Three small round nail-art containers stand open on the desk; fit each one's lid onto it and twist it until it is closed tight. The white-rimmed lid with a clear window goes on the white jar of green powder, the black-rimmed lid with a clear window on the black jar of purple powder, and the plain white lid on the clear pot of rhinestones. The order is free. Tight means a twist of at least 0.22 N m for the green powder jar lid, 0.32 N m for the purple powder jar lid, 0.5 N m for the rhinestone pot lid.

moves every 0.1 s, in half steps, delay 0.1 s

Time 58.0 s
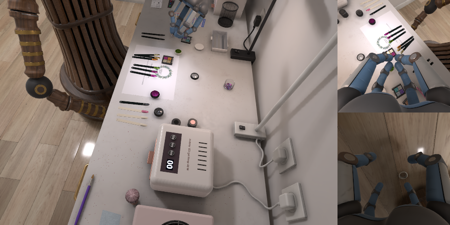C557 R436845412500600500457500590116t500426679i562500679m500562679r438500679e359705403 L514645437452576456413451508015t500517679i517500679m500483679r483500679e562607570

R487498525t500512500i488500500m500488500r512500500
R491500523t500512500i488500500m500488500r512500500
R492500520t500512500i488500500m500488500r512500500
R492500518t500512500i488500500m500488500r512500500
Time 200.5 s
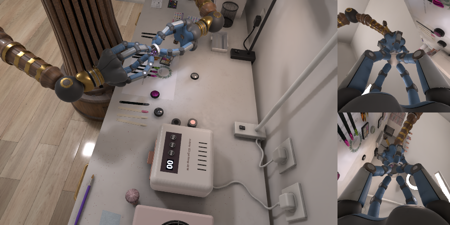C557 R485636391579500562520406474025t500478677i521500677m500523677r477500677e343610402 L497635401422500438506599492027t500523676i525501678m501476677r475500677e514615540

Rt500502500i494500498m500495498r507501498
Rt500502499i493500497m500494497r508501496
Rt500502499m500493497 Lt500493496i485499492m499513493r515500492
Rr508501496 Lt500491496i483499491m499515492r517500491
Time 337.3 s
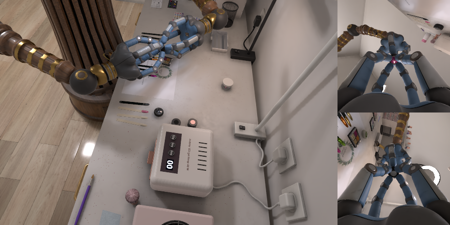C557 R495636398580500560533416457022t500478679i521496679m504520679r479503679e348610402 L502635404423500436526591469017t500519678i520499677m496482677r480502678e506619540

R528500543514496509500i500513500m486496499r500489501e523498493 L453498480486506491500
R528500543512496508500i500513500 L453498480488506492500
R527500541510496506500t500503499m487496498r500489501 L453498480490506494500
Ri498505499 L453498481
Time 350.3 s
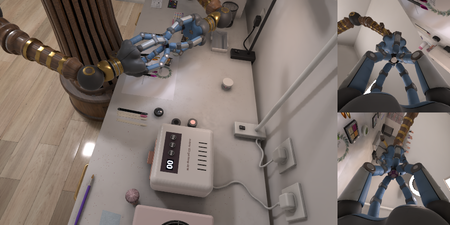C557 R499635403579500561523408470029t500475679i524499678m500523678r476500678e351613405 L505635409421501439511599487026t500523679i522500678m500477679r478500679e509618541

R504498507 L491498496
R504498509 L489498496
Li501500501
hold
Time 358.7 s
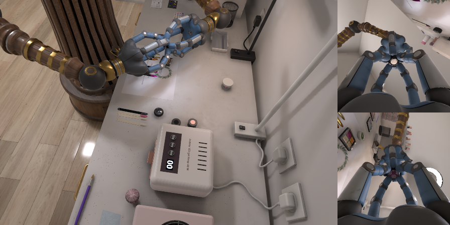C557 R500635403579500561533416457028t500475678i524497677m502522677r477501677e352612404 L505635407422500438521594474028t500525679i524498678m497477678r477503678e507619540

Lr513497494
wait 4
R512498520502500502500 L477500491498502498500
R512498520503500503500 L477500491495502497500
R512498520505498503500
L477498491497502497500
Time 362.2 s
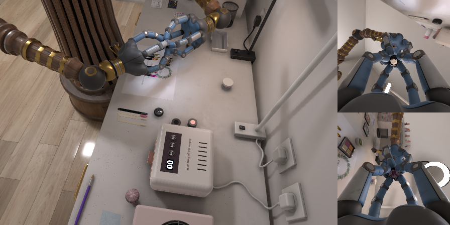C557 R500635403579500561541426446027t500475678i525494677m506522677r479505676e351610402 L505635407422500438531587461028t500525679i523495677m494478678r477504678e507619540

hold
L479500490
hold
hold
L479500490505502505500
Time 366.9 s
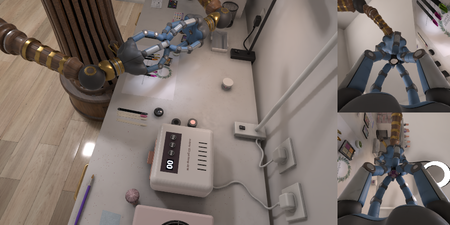C557 R499635404579500561543428445028t500475679i524498678m500523678r476501678e351610402 L505635408421500438489598514031t500526677i524500677m500476677r476500677e510617542

Lr503500500
hold
Li496499498
Lt500498499i495499498m500502499r503500499
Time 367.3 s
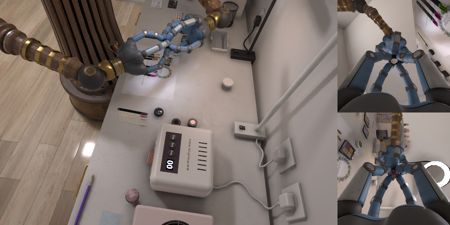C557 R499635404579499561542428445028t500475679i524498678m501523678r476501678e351610402 L505635409421500438489598514027t500524678i523501678m500478677r478500677e510617542

Lt500497499i494499497m500503499
Lt500497498m500503498r504500498
L498498500t500498499i496500498m500502499r503500499
L500498502t500500499i499500500m500499500r501500500
L503498503t500502501i501500501m500498501r498500501
L503498503t500503501i502500500m500497501r497500500
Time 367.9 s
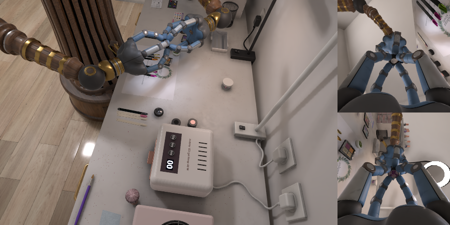C557 R499635404579500561542428445028t500475679i524498678m502523678r476502678e351610402 L506635409421500438489598514024t500523677i522501678m500479677r479500677e510617542

Lt500504501i503500500m500497501r496500500
Lt500504500i503499499m500496500r496500500
Lt500505500i507499500m500493500r494500500
Ri485502493m499484492 Li508499500m500491501r494500501
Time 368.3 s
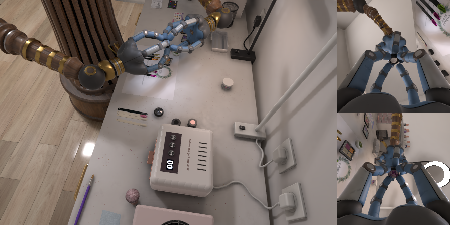C557 R499635404579499562543428445028t500475679i524498678m502523678r476502678e351610402 L506635409421500438489598514032t500528678i525501678m500476677r475500677e511617542

Lt500503501i508499501m500493502r495500501
Lt500498501i499499501m500500502r500500502
Lt500496501i497500501r503500501
Lt500495500i496500500m500505500
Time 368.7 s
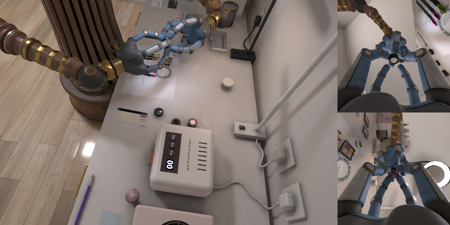C557 R499635404579500562543428445028t500475679i524498678m502523678r476502678e351610402 L506635409421500438489598514040t500529679i531500679m500470679r470500679e511617542

Lt500495500i495500500m500506500r505500500
Li495500500
Lt500498499i497500499m500503499r503500499
Lt500492496i489500495m500511495r511500495
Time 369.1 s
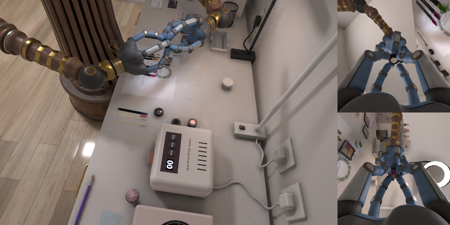C557 R499635404579500562543428445028t500475678i524498678m501523678r476502678e351610402 L506635409421500438489598514029t500524679i526500679m500476679r475500679e511617542

Lt500499500i498500500m500501500r501500500
L498498502t500502501m499499501
Lt500504502m499496502r496500502
hold
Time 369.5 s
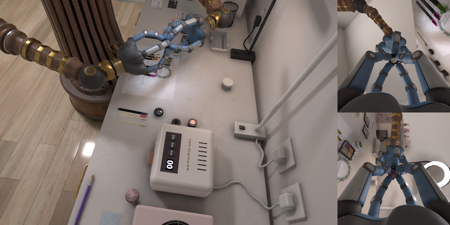C557 R499635404579500562543428445028t500475678i524498678m501523678r476502678e351610402 L506635409421500438489598514025t500523678i523500678m500478678r478500678e510617542

L496498501m500497501
L494498499i501500501
L491498496m500497501
L490498494i502500501
L490498494
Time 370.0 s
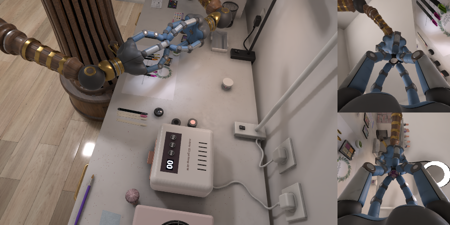C557 R499635404579499561542428445028t500475678i524498678m501523678r476502678e351610402 L505635409421500438489598514027t500524679i523500679m500477678r477500679e510617542

Rt500509496i484502492m499483491r515498492 L489498494m499500500
L487498495i502499501e505498497
L486498493
L487498495i503499501
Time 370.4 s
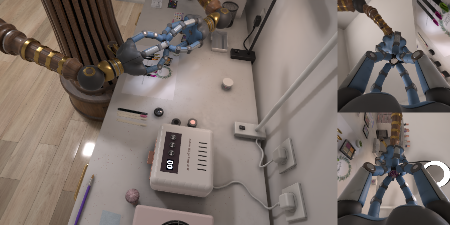C557 R499635403579500561542428445028t500475679i524499678m501523678r476501678e351610402 L505635408421500438489598514029t500524679i523500678m500476679r477500679e511617542

hold
hold
L489498496497500497500i503499502m500501500
L491498496495500495500i503499502r499500501
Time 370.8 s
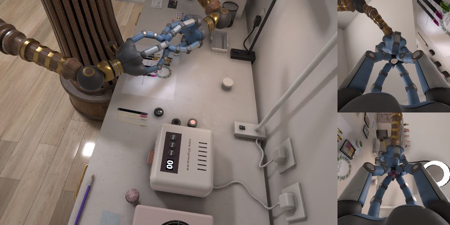C557 R499635403579500561542428445028t500475679i524499678m501523678r476501678e350610402 L504635408421500438489598514028t500524679i523500678m500476679r477500679e511617542

L491498498492500493500i503499502
Rt499510495i485500492r515500492 L489498498492500493500
L489498496495500497500t500499500
Lt500499500
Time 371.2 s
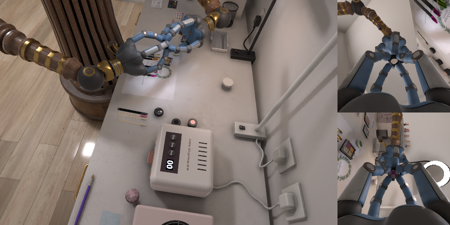C557 R499635403579500561542428445028t500475679i524498678m501523678r476501678e350610402 L504635408422501438493599510028t500524679i525500680m499476679r476500679e510617542

hold
L491498498i500499500
Rt499512494i482502490m500481490r517499491 Lt500497499i496500498m501503499r503500499
R506498511t499514493i478502488m500477487r521499489 L489498496t500494497i490500495m500508496r509500496
R507498513500500502500 L487498495
R507500513t499515492i478501487 L486498493498502498500
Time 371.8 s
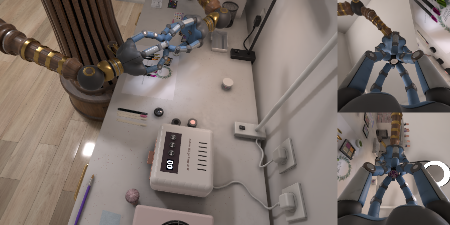C557 R499635403579500561542428445028t500475679i524498678m501523678r477501677e350610402 L504635407422501438494599509027t500523678i524500679m500477678r477500679e510618542

R509500514t499515492 L484498493i492500497
R509500514502498500500e513496495 L484498493
Lr507500497
hold
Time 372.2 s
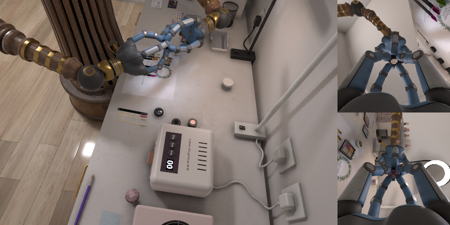C557 R499635403579500561543429444028t500476678i524498677m502523678r477501677e350610401 L504635407422501438495600508027t500523678i524500679m500477678r477500679e510617541

hold
L480498492498500498500
L477498489495500497500
Rt500516492i479502489m498478488 L475498487495502497500
L472498486495502497500
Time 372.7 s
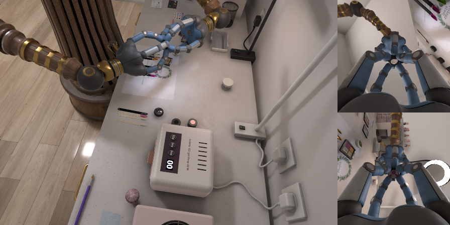C557 R499635403579500561543429444028t500476678i524498677m502523678r477502677e350610401 L504635407422501437496600506027t500523678i524500679m499477678r477500679e509618541

hold
L473500489498502498500
hold
hold
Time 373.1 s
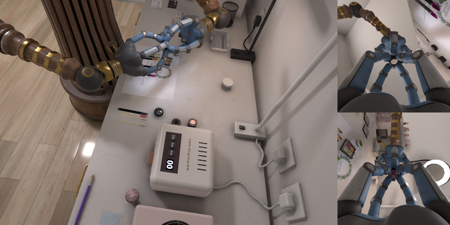C557 R498635402579500561543429444028t500476678i524498678m502523678r477502677e350610401 L503635406422501437497600504027t500523678i524500679m499477678r477500678e509618541

L475498489498502498500
L475498489495502497500
L475498489493502497500
L475498489493502497500
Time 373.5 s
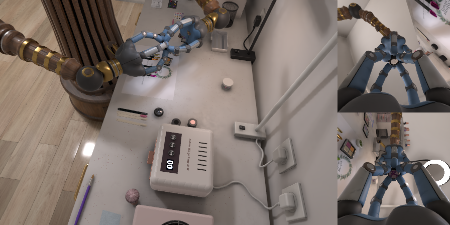C557 R498635402579500561542429444028t500476678i524498678m502523678r477502677e350610401 L503635406422501437499600502027t500523678i524499679m499477678r477501678e509618541

L475498489495502495500
L476498491495502495500
L476498491493504495500
L475500489
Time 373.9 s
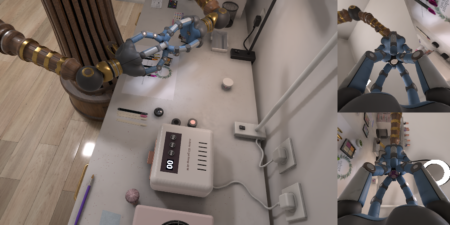C557 R498635402579500561542429444028t500476678i524497678m503523678r477502677e350610401 L503635406422501437502600498027t500523678i524499679m498477678r477501678e508619541

L475500489498502498500
hold
hold
L476498491495502497500
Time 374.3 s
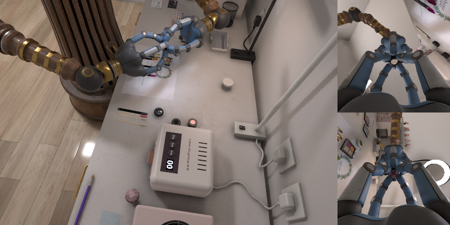C557 R498635402580500561542429444028t500476678i524497678m503523678r477503677e350610401 L503635406422500438503600497027t500523678i524499679m498477678r477501678e508619540

L477498491490502494500e504498491
L477498491490502492500
L478498492490502494500
L478500492490502494500
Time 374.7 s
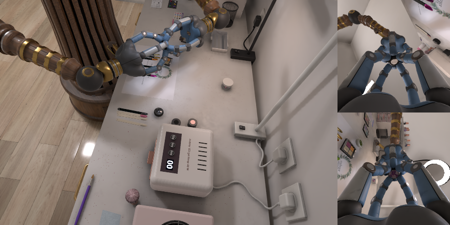C557 R498635402580500561542429444028t500476678i524496678m504523678r478503676e350610401 L503635406422501437507599492027t500523678i524498679m497477678r477502678e508618541

L480500492490502492500
L480498492490502492500
L480498492492502493500
L480500492495502495500
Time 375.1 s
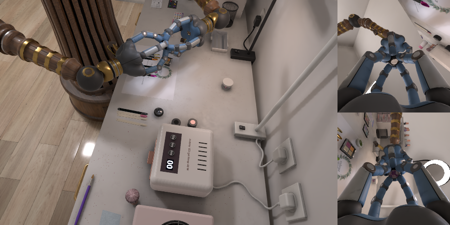C557 R499635402579500561542429444028t500476678i525496678m505523678r478504676e350610401 L503635406422500437512598485027t500523678i523498678m497477678r476502679e508619541

hold
hold
R511498520t500514492i479504489m495480489r517496491 L480498492508502507500
R508498519t500513493i481504490m495481490r516496492 L482498494515502513500
